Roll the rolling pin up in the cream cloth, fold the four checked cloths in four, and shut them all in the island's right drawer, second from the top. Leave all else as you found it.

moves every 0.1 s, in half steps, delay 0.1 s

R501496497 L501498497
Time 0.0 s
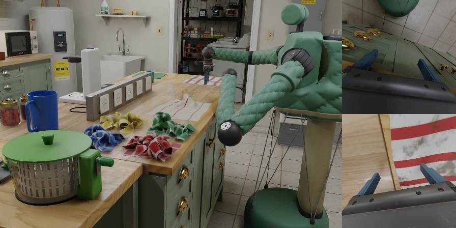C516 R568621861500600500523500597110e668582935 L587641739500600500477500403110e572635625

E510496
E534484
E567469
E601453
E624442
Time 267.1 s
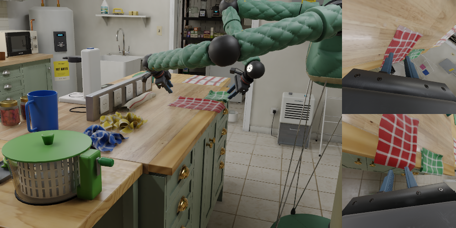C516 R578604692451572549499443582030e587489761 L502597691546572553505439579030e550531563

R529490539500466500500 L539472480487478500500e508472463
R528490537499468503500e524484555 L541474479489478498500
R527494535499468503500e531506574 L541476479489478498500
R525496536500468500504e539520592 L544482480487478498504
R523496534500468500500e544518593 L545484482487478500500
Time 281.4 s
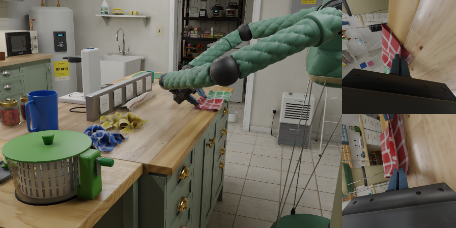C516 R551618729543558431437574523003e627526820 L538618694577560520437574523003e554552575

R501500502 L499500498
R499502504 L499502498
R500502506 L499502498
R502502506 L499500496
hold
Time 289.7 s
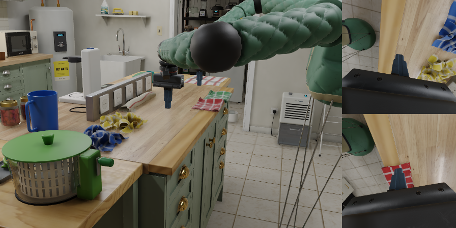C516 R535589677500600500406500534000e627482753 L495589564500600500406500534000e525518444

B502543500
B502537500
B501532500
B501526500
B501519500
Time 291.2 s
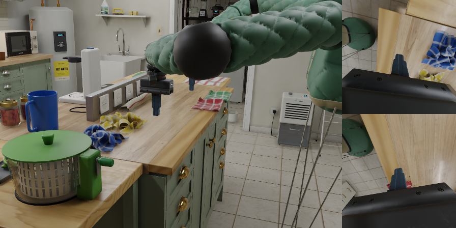C516 R523591652500600500406500534000e614483727 L485590545500600500406500534000e514519421

R425526463e411520453 L463526570
R428522459e414514450 L468522571
R430520459 L471520569
R432520458 L473520567
R430520459 L469520568e473516586
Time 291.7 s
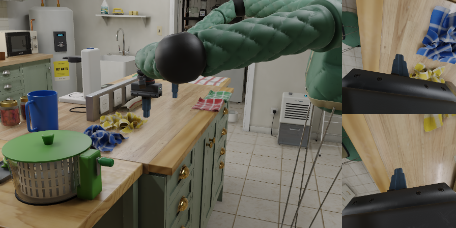C516 R501599640500600500406500534000e590487713 L474599566500600500406500534000e504525444

R428522459 L467522569
R427522460 L465522570
R428526459e426538435 L466524571
R434522462e433534437 L468522566
R460510476 L484512539
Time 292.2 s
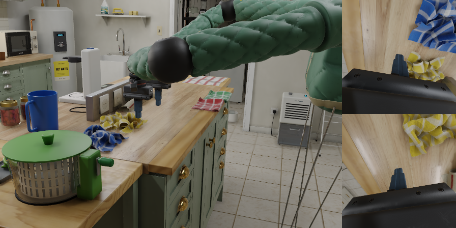C516 R483605631501600500406501534000e576493702 L465605582500600500406500534000e500528460

L498500513
hold
hold
R484514503 L483514506
R461534510 L460534514
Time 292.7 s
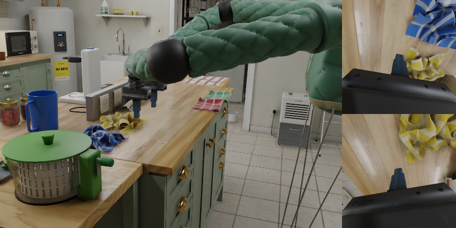C516 R479606629500600500406500534000e571495697 L463607586500600500406500534000e499530466

R455542512 L455542518e497520552
R461536510 L462536518
R471528508 L472526512
R482524502 L484524508
R490520501 L489518504
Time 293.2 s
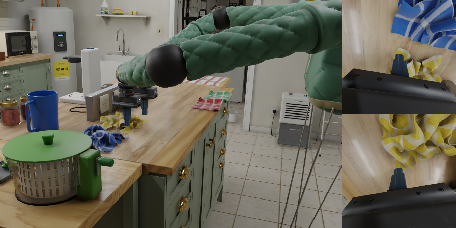C516 R468617631500600500406500534000e566503692 L453617590500600500406500534000e499533473

R492520501e480530473 L493520505
R494520502 L495520504
R494518500 L495518504
R496516501 L497514503
R498510501 L499510503
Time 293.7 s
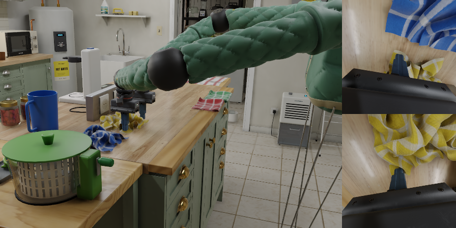C516 R466622631500600500406500534000e564507689 L451622591500600500406500534000e499536476

L503504501
hold
hold
hold
hold
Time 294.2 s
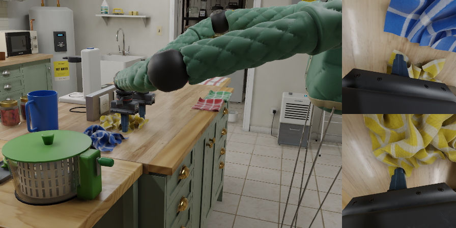C516 R466623631500600500406500534000e564507689 L451623591500600500406500534000e499537477

hold
R500498500 L501498502
R497500499 L498500501
L500498500
hold
R503496501
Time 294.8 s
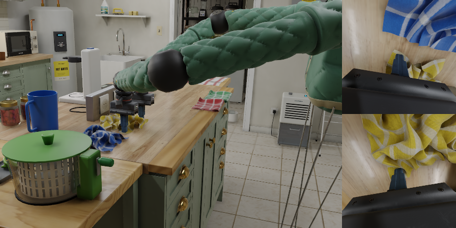C516 R466623631500600500406500534000e563508688 L451623591500600500406500534000e499537477

hold
R503498501
R504500501 L504500501
R505502502 L504502501
R505502502 L504504501
R505502502 L504502501
hold
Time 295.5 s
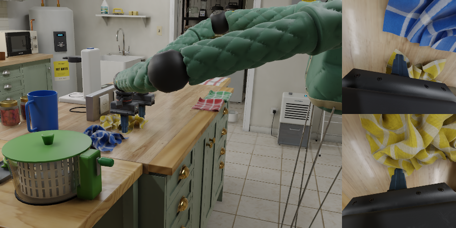C516 R466624632500600500406500534000e564508689 L451624591500600500406500534000e500537477

hold
R517500500 L515500495
R532500499 L528500490
R540500501e504504505 L536500487
R540500499 L538500487
